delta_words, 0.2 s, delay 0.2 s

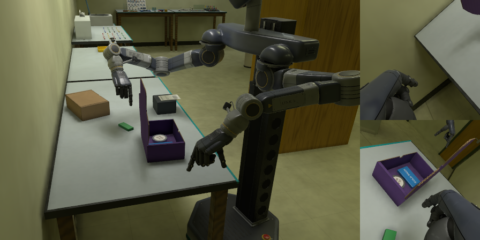R -244 519 1368, 1 100 0, 51 -1 -86, 67, tips 15 -9 124, 15 103 125, 7 43 74, -10 40 66, -21 39 59. L 98 540 835, 0 100 0, 98 0 21, 71, tips 15 12 123, 15 -105 124, 7 -43 74, -10 -41 66, -21 -40 59. Base. Camera 677, 1 41 91, 100 -2 0

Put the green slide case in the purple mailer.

R left 13 down 71 away 17 ccw 13 tipleft 1 open 4t500497500i501503499m500500500r500500500l500500500 L right 0 tipaway 0t500500500i500500500m500500499r500500500l499500500 B500500500
